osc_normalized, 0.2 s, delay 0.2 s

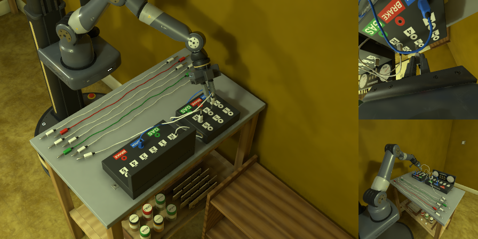R 721 178 932, 60 -15 -79, 25 97 1, 13. Base. Camera 1470 -730 2144, -47 46 -75, 68 73 2

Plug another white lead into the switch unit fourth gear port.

[0.000, -0.001, -0.018, 0.000, 0.000, 0.000, 1.00, 0.000, 0.000, 0.000]
